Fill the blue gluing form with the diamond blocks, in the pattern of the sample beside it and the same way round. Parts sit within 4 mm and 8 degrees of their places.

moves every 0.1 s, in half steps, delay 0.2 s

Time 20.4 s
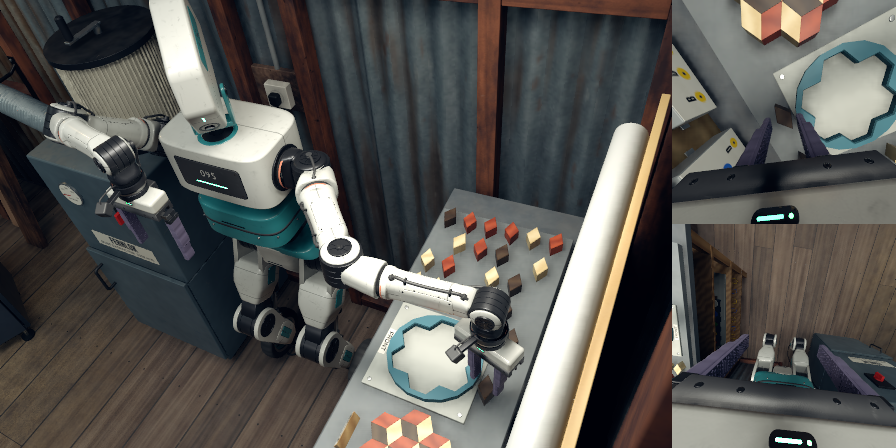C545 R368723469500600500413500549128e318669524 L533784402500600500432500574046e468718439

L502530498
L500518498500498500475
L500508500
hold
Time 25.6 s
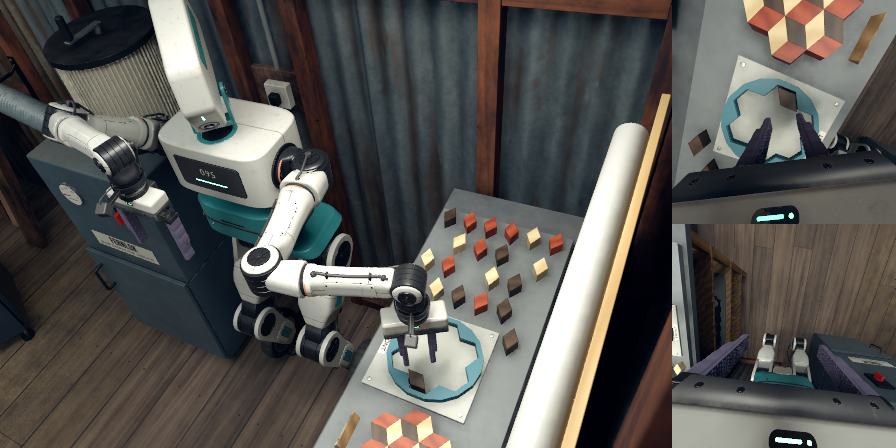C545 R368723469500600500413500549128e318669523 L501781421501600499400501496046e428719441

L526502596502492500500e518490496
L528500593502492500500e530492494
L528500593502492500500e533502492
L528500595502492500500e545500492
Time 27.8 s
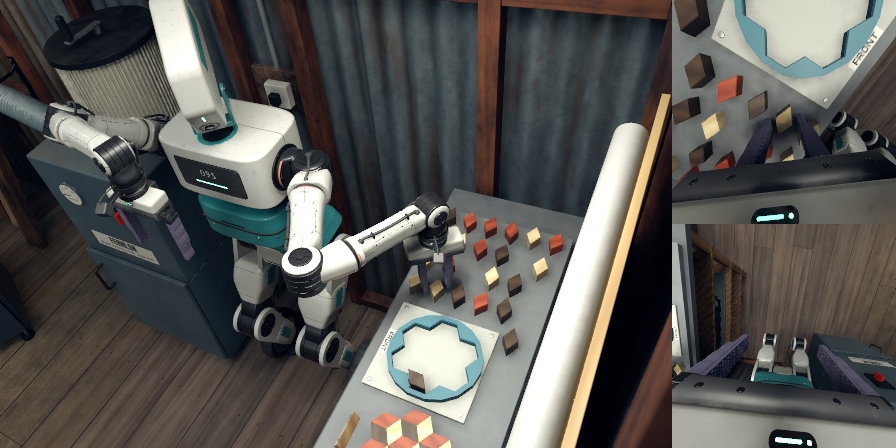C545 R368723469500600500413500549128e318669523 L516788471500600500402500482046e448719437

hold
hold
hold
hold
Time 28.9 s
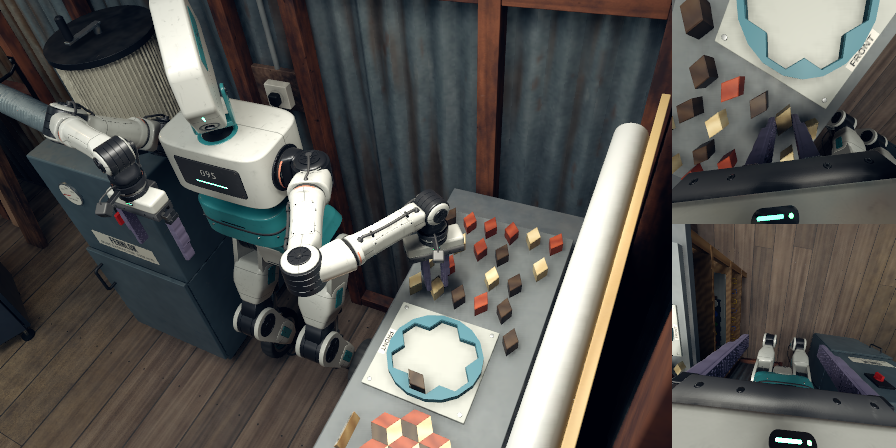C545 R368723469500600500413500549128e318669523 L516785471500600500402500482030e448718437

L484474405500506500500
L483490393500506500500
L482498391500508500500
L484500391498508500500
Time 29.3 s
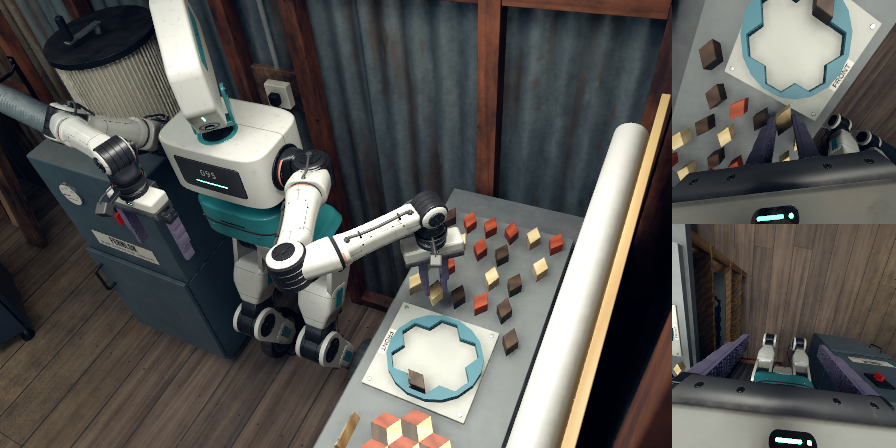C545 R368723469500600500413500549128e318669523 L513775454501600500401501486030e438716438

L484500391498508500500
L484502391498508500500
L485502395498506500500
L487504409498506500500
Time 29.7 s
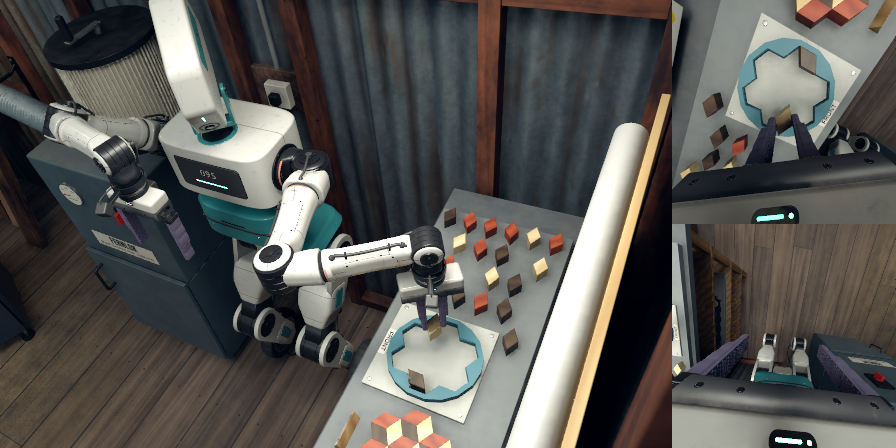C545 R368723469500600500413500548128e318669523 L510775433500600501400500491030e435717439

L489506425498508500500
L494506450
L497506472498504500500e504494500
L499504488
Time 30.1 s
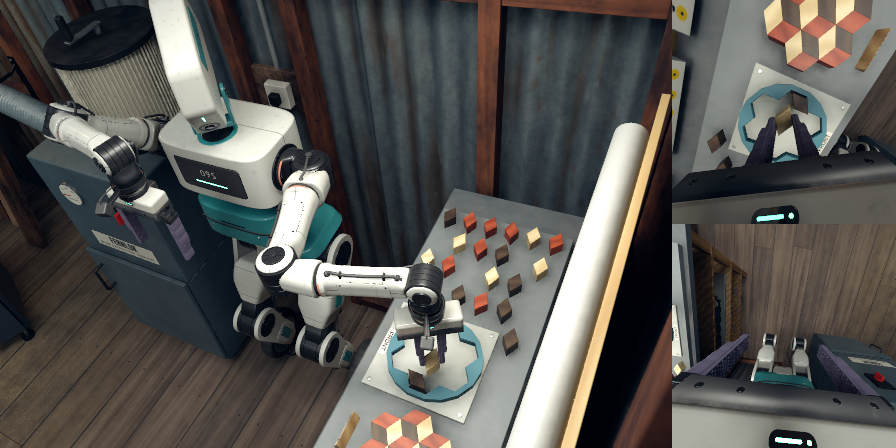C545 R368723469500600500413500548128e318669524 L506776412500600501400500497030e436718439

L500502498498500500500
hold
hold
L500498500
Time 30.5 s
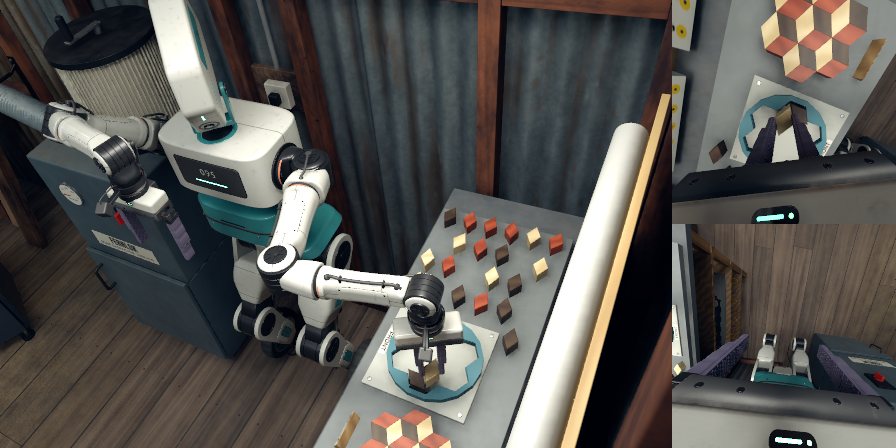C545 R368723469500600500413500548128e318669523 L505777409500600500400500498030e437717439

hold
hold
hold
L502510500
L500520502
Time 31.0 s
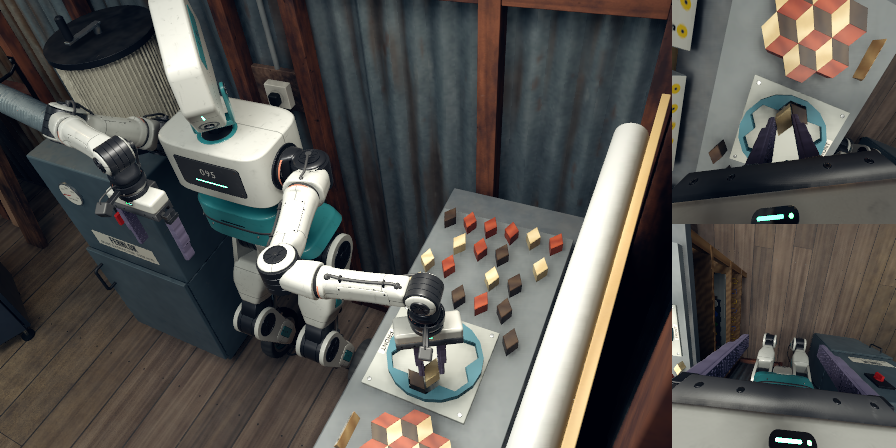C545 R368723469500600500413500549128e318669523 L505777409500600500400500498030e437717439

L498526502
L496526502
L496522500
L498518500
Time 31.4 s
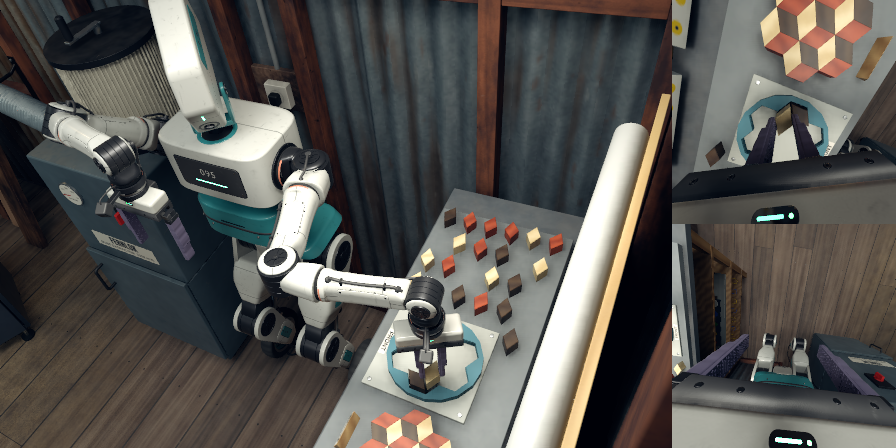C545 R368723469500600500413500549128e318669523 L506781409500600500400500498030e437719438

L500512500
L500506500500500500510
L500502500500500500506
hold
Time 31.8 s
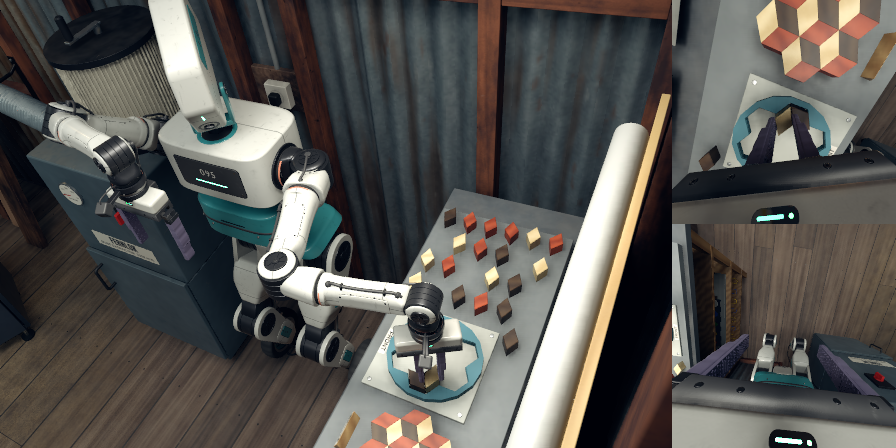C545 R368723469500600500413500549128e318669523 L505785409500600500400500498030e436721439

hold
hold
hold
hold
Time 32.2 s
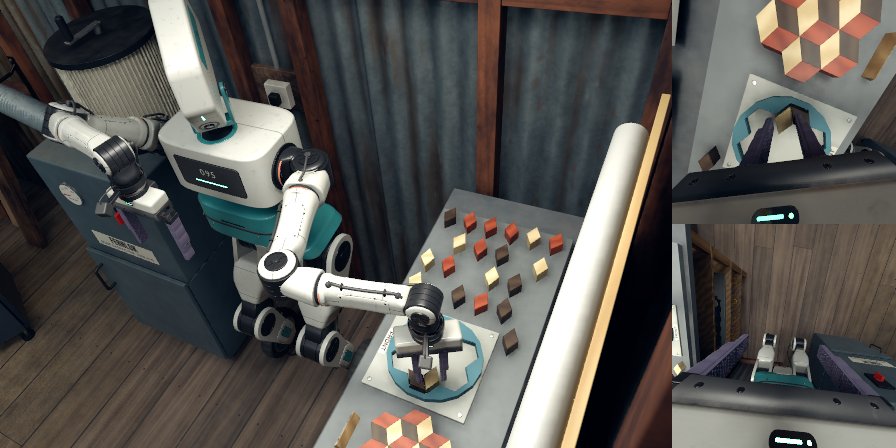C545 R368723469500600500413500548128e318669523 L505785409500600500400500498036e436721439

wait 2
L505490509500502500510
L515480522500504500500
L531480542500506500500
L544486561500508500500
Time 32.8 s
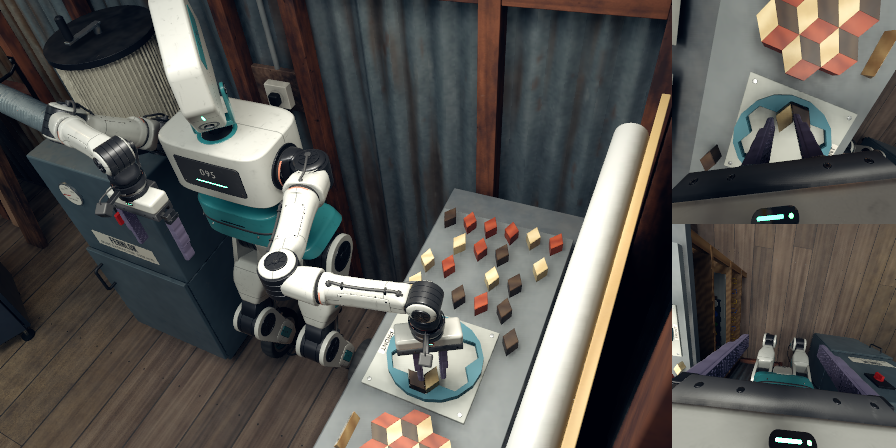C545 R368723469500600500413500549128e318669523 L506784410500600500400500499036e436721439

L551494568500508500500
L551498568500508500500e536490498
Re500500500 L549500569502508500500e538492497
L549500570502510500500
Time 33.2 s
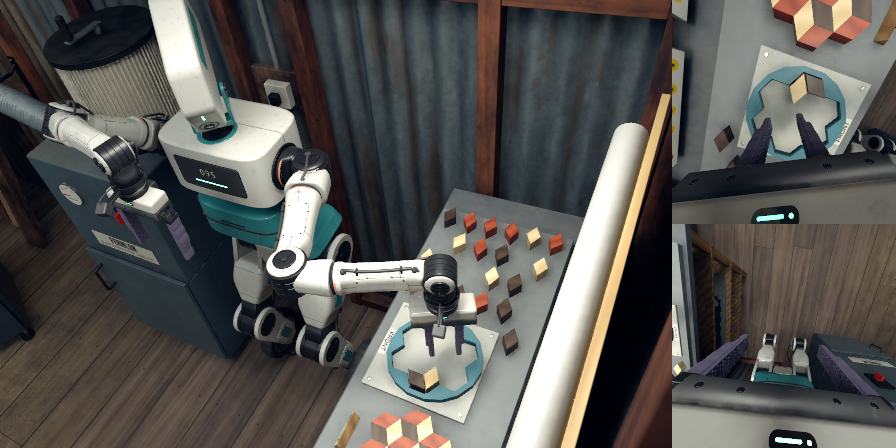C545 R368723469500600500413500549128e318669523 L516781424500600500400500505046e441720438

L551500570500510500500
L551502570500508500500
L551500568502508500500
L549502569502508500500
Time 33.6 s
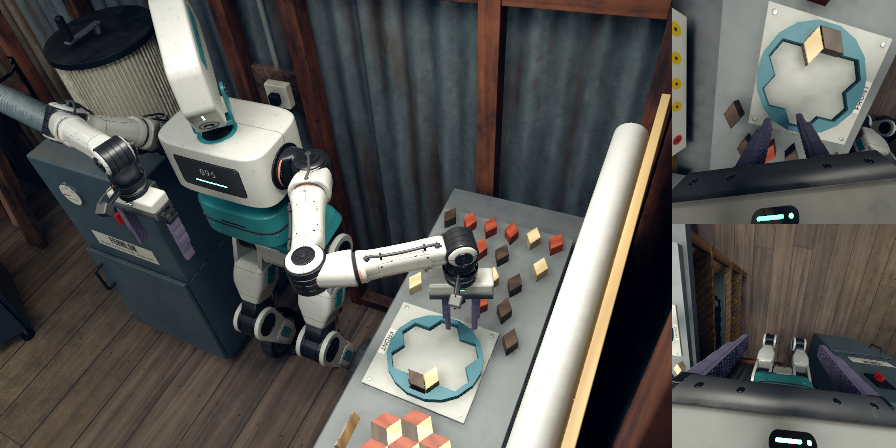C545 R368723469500600500413500548128e318669523 L527781439500600499401500512046e451718437

L546504565500508498500
L541506555500508498500
L527510539502508500500
L515512520
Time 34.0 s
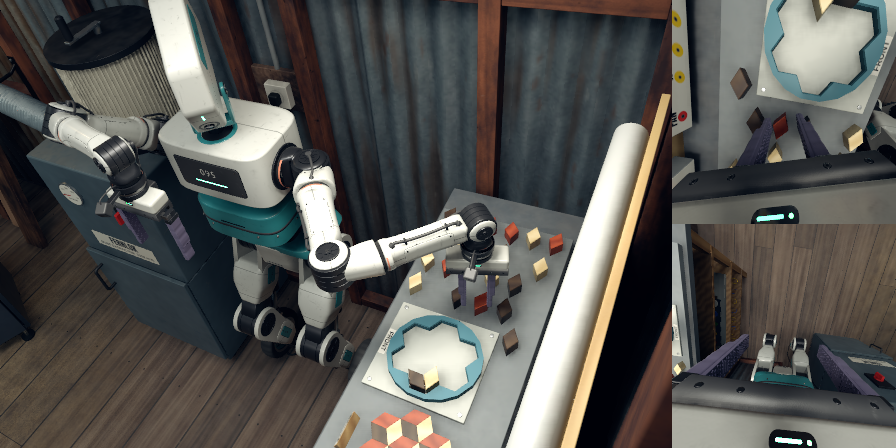C545 R368723469500600500413500548128e318669523 L538782453500600500402500518046e463718438

L507506507
L502502502
hold
hold
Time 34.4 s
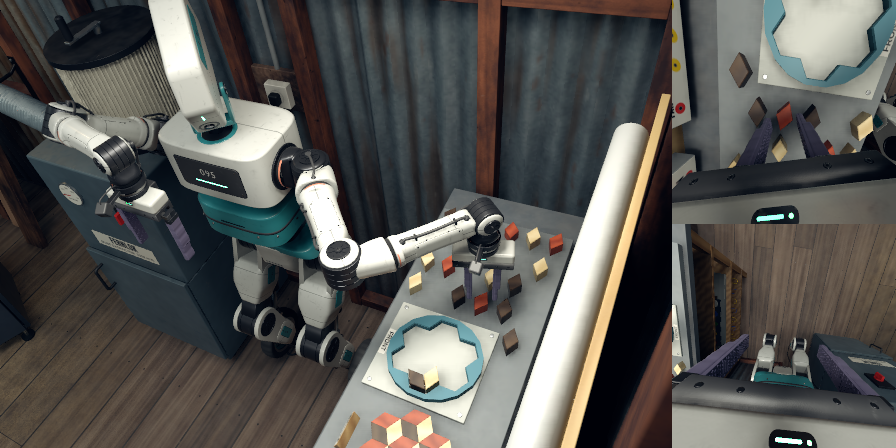C545 R368723469500600500413500549128e318669523 L541783457500600500402500521046e468719439

hold
L498512498500496500500
L496524499500492500500
L498524498
L500516498
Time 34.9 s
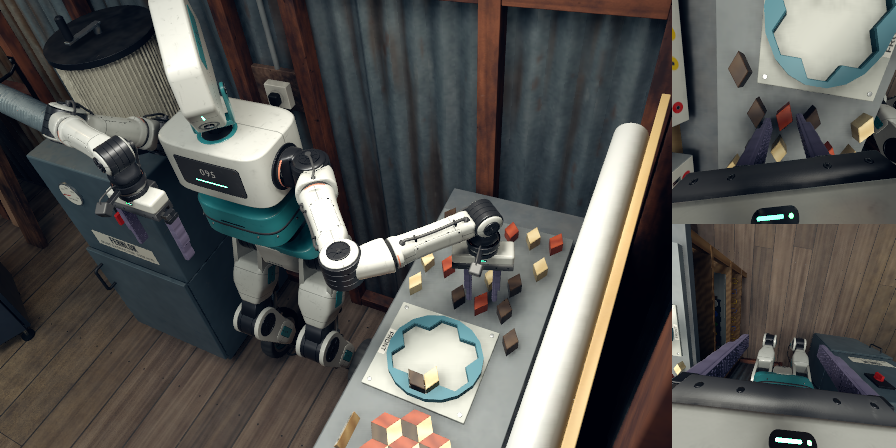C545 R368723469500600500413500549128e318669523 L540785457500600500402500519046e468720439

L500508498
hold
hold
L500500500500500500475
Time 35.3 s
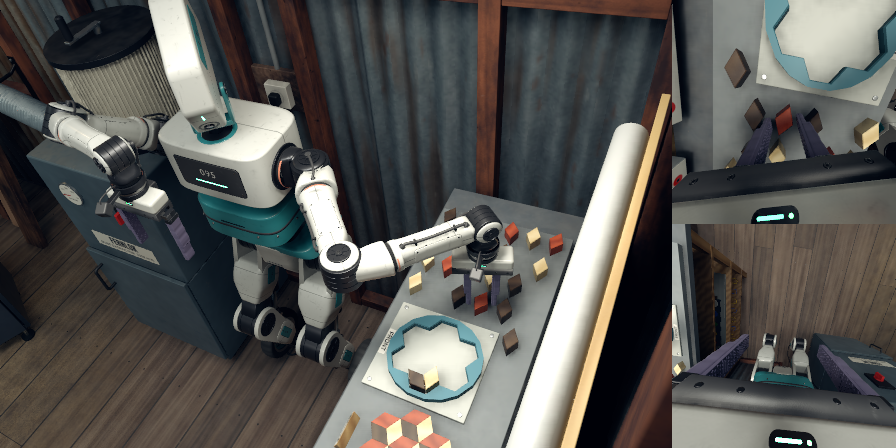C545 R368723469500600500413500548128e318669523 L540788457500600500402500518046e467721439

hold
L500502500
hold
hold
hold
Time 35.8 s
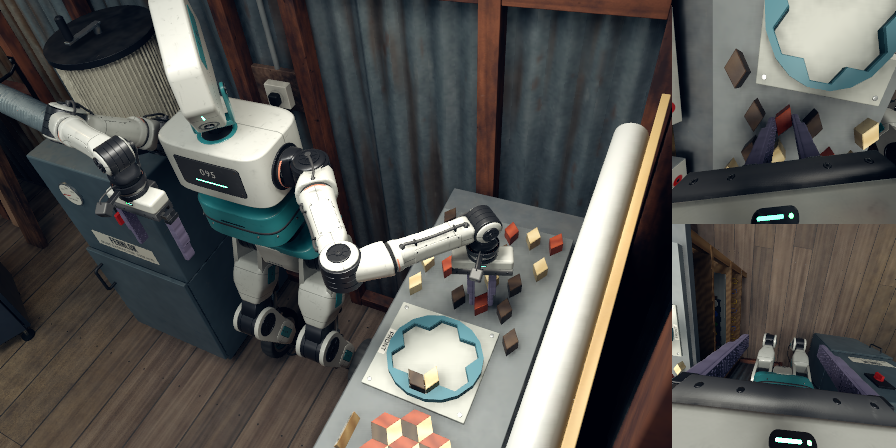C545 R368723469500600500413500548128e318669523 L540788457500600500402500518030e467721439

L500486500
L498468498
L489450489500506500500
L477442475500514500500
L458454455500526500500
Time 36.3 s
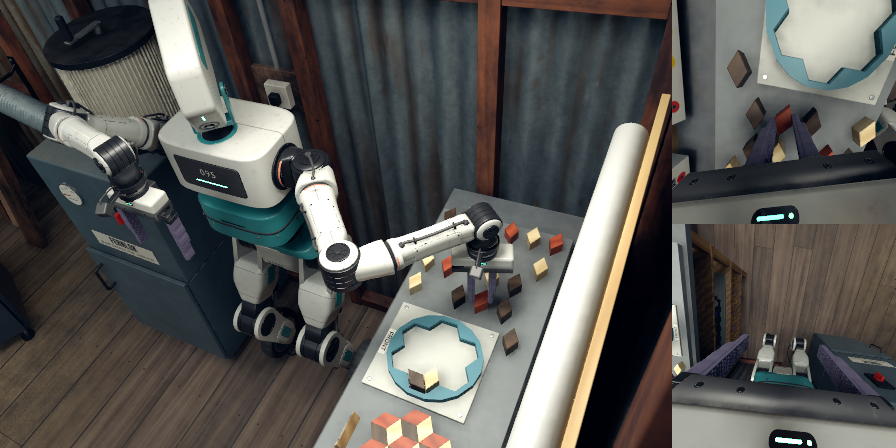C545 R368723469500600500413500548128e318669523 L540785457500600500402500518030e467720439

L442474439500534500500
L435490433500538500500e431490494
L435498431500538502500
L435500431500538502500
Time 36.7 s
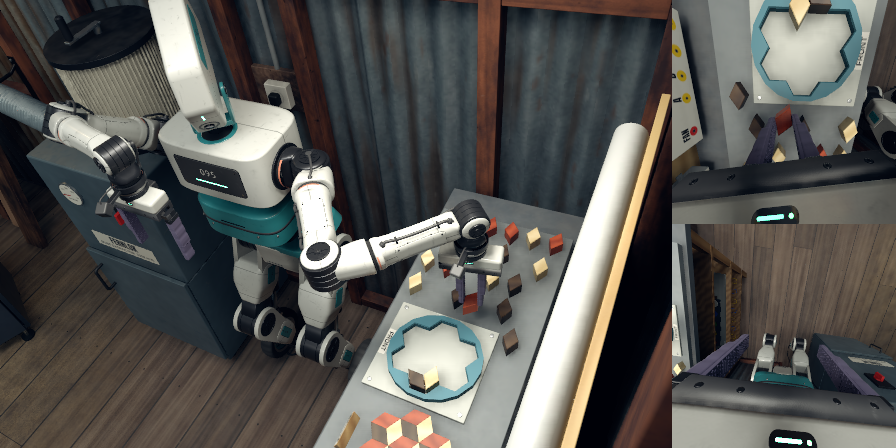C545 R368723469500600500413500549128e318669523 L531776448501600500406501535030e457717438

L435500429500538500500
L433500430498538500500
L435502431498538502500
L442504439500536502500
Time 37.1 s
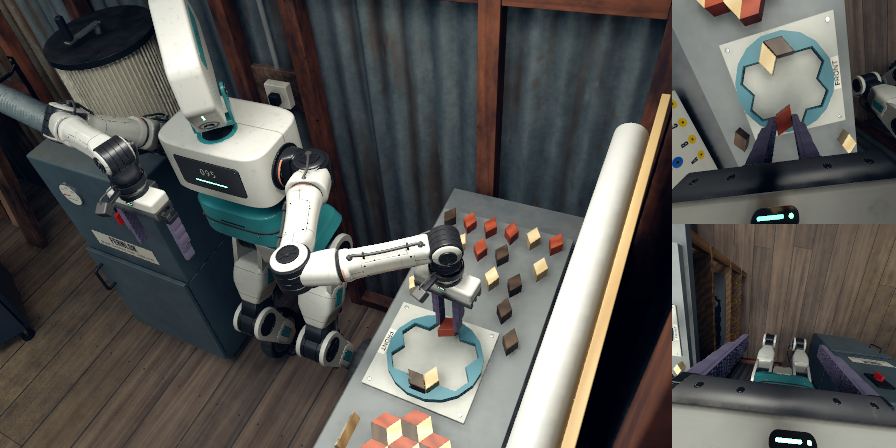C545 R368723469500600500413500549128e318669523 L517775433501600501421500561030e442717438

L449504448500536500500
L465506464498528500500
L481506480498518500500
L493504491500510500500
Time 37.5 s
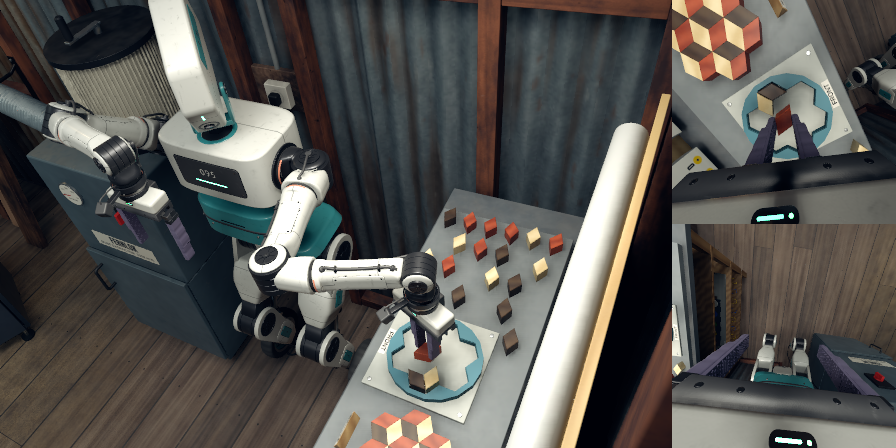C545 R368723469500600500413500548128e318669523 L503776419500600500441500581030e431718440

hold
hold
hold
hold
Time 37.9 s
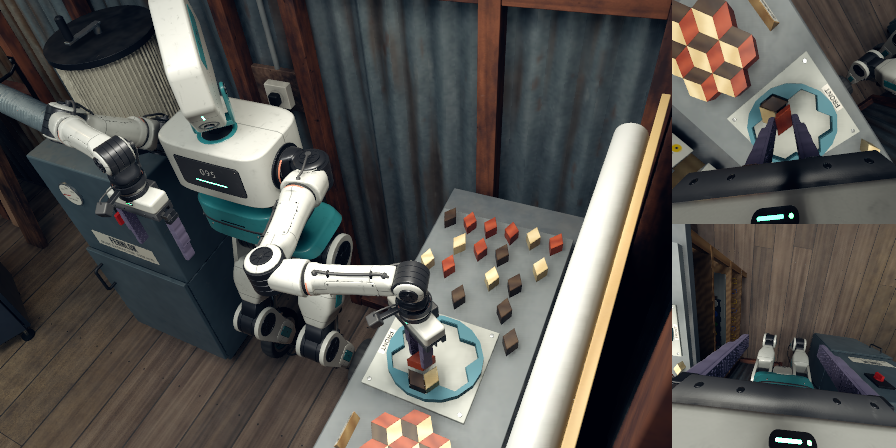C545 R368723469500600500413500548128e318669523 L501777416501600500449500586030e430718440

L500510500
L500522500
L500526498
L499526494
L500524496e500504500
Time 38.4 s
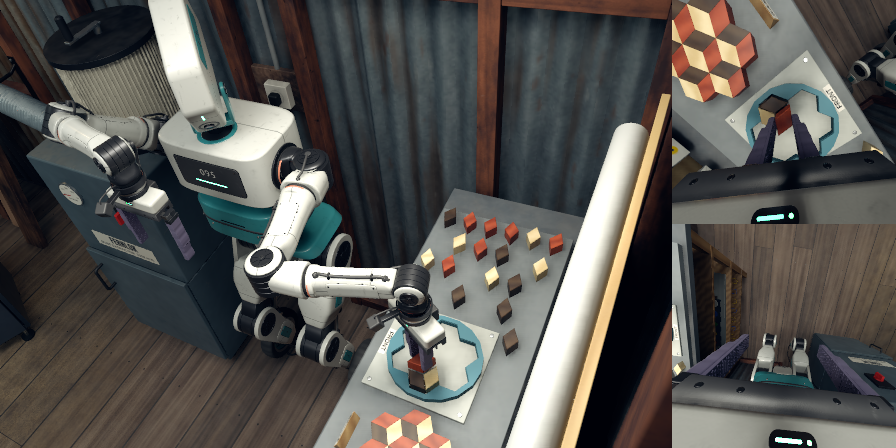C545 R368723469500600500413500549128e318669523 L501780416500600500449500586030e430719440

L500520500
L500512500
L500506500500500500510
L500502500500500502506
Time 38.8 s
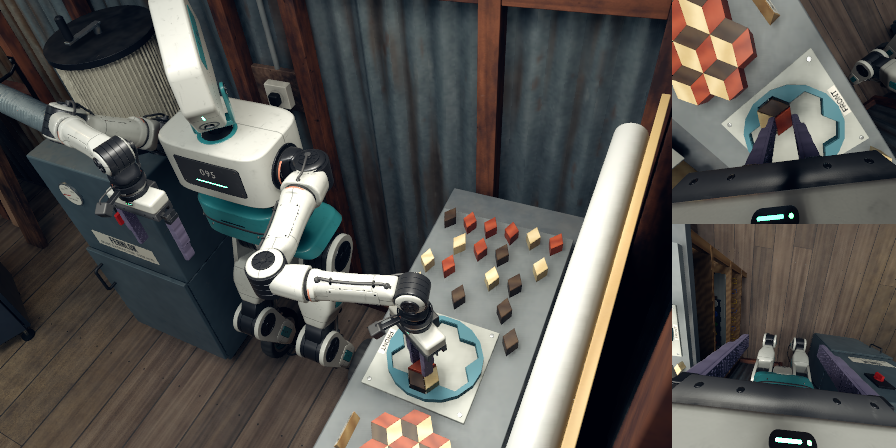C545 R368723469500600500413500549128e318669523 L501785416500600500449500586030e430721440

hold
L500500500
hold
hold
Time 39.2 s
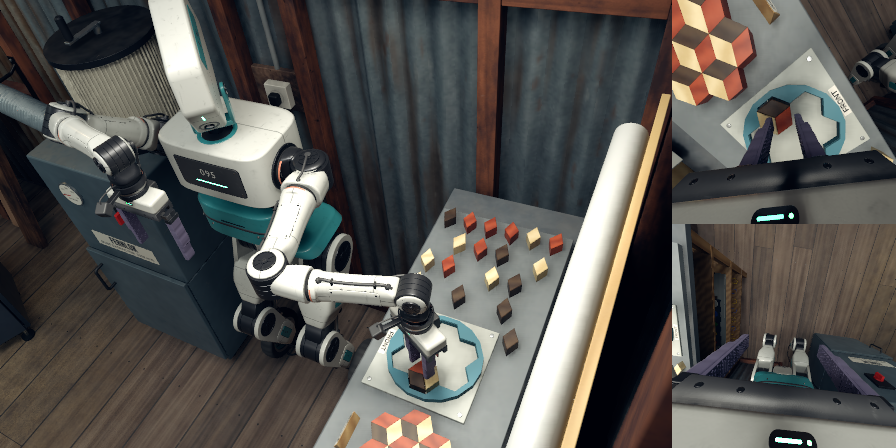C545 R368723469500600500413500549128e318669523 L501785416500600500449500586040e430721440

hold
hold
L509488507500498500510
L522478515
L544480529
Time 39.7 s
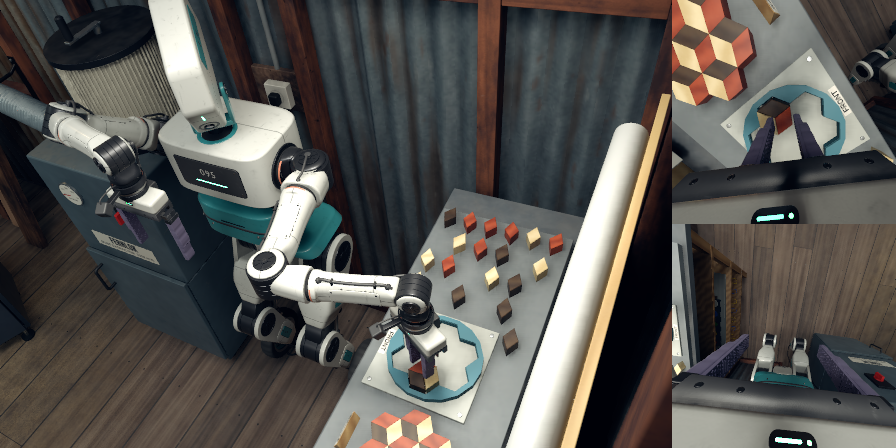C545 R368723469500600500413500549128e318669523 L501785416500600500449500586036e430721440

L564488542500498500500
L573494549
L573498549500498500500
L573500549500496498500
